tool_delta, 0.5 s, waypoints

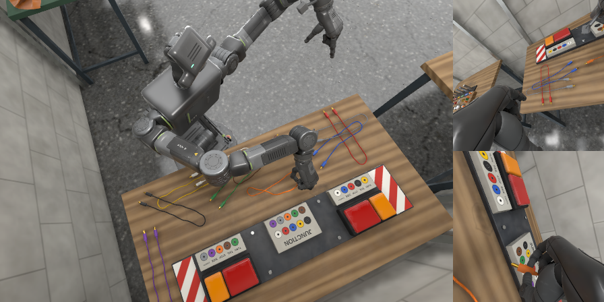R 249 823 128, -32 90 -31, 70 0 -71, 1, tips 18 34 106, 19 56 108, 6 45 62, -10 43 55, -22 42 51. L 338 645 628, 0 100 0, -75 0 66, 72, tips 15 12 123, 15 -106 124, 6 -44 75, -10 -40 66, -21 -39 59. Base. Camera 1781, -3 95 31, 100 4 0

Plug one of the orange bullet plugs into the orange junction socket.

R446536526493456491499t503523485i505478483m500500500r500500500l500500500 L500500500500500500500t500500500i500500500m500500499r500500500l500500500
